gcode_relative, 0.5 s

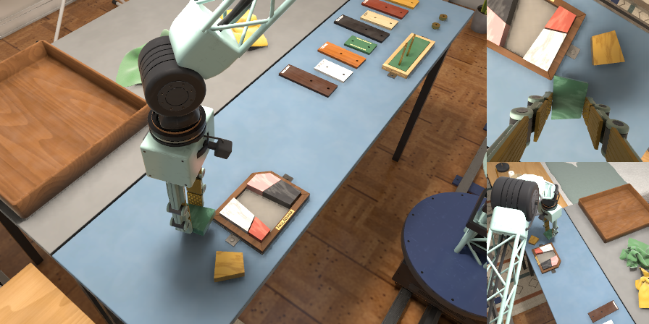R 592 754 79, 1 2 -100, -34 94 1, 53. Camera 224 1064 799, 38 -51 -77, -80 -60 0

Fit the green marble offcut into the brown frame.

G91 G1 X-43.8 Y-52.9 Z0.2 A-0.2 B0.1 C-43.8 S50.7
